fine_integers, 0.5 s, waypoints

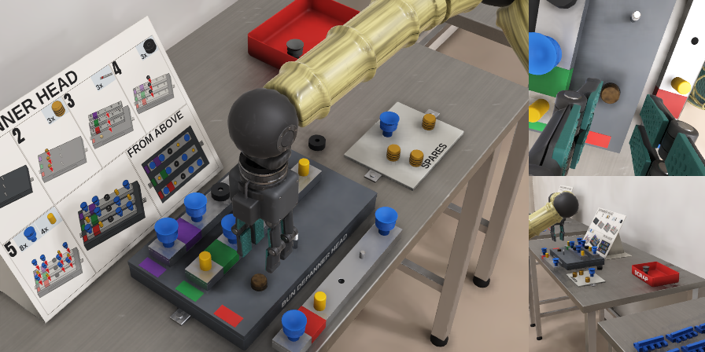R 631 -67 980, -1 -1 -100, -97 26 1, 38. Base. Camera 343 642 1871, 27 -66 -70, -93 -38 0
63094,-6718,97966,19110,-24821,5,3779,0,0,0

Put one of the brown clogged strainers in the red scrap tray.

63892,-6360,91069,19175,-24877,59,3779,13,4,1
